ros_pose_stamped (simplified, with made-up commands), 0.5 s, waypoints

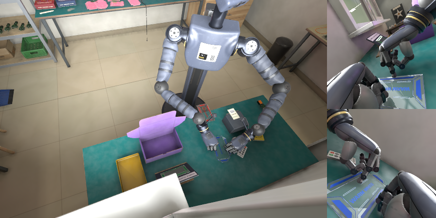R 584 147 792, 18 35 -92, 76 55 35, 0, tips 21 44 80, 17 48 125, 6 44 74, -10 41 66, -22 39 60. L 573 213 797, 15 -41 -90, -73 57 -38, 0, tips 21 -44 80, 19 -39 121, 6 -44 74, -10 -40 66, -22 -39 60. Base. Camera 1010 -158 1784, -54 -5 -84, -18 98 6
right_pose: {position: {x: 0.5843, y: 0.1466, z: 0.7918}, orientation: {x: 0.431, y: 0.880, z: 0.200, w: 0.003}}
right_gripper: {position: 0.0000}
right_thumb: {thumb_x: 0.0209, thumb_y: 0.0440, thumb_z: 0.0803}
right_index: {index_x: 0.0172, index_y: 0.0479, index_z: 0.1245}
right_middle: {middle_x: 0.0061, middle_y: 0.0437, middle_z: 0.0745}
right_ring: {ring_x: -0.0102, ring_y: 0.0407, ring_z: 0.0660}
right_little: {little_x: -0.0222, little_y: 0.0387, little_z: 0.0598}
left_pose: {position: {x: 0.5730, y: 0.2132, z: 0.7975}, orientation: {x: 0.405, y: -0.886, z: 0.225, w: 0.018}}
left_gripper: {position: 0.0000}
left_thumb: {thumb_x: 0.0215, thumb_y: -0.0437, thumb_z: 0.0805}
left_index: {index_x: 0.0188, index_y: -0.0389, index_z: 0.1206}
left_middle: {middle_x: 0.0058, middle_y: -0.0437, middle_z: 0.0744}
left_ring: {ring_x: -0.0099, ring_y: -0.0405, ring_z: 0.0662}
left_little: {little_x: -0.0221, little_y: -0.0387, little_z: 0.0598}
base: {forward: 0.0000, left: 0.0000, turn_left: 0.000}

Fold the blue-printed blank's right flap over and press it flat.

right_pose: {position: {x: 0.5840, y: 0.1453, z: 0.7776}, orientation: {x: 0.434, y: 0.881, z: 0.190, w: 0.000}}
right_thumb: {thumb_x: 0.0214, thumb_y: 0.0441, thumb_z: 0.0805}
right_index: {index_x: 0.0163, index_y: 0.0505, index_z: 0.1253}
right_middle: {middle_x: 0.0061, middle_y: 0.0435, middle_z: 0.0748}
right_ring: {ring_x: -0.0103, ring_y: 0.0407, ring_z: 0.0659}
right_little: {little_x: -0.0225, little_y: 0.0390, little_z: 0.0592}
left_pose: {position: {x: 0.5487, y: 0.2642, z: 0.7981}, orientation: {x: 0.428, y: -0.878, z: 0.209, w: -0.046}}
left_thumb: {thumb_x: 0.0215, thumb_y: -0.0439, thumb_z: 0.0806}
left_index: {index_x: 0.0173, index_y: -0.0472, index_z: 0.1242}
left_middle: {middle_x: 0.0058, middle_y: -0.0437, middle_z: 0.0743}
left_ring: {ring_x: -0.0099, ring_y: -0.0407, ring_z: 0.0666}
left_little: {little_x: -0.0225, little_y: -0.0390, little_z: 0.0592}
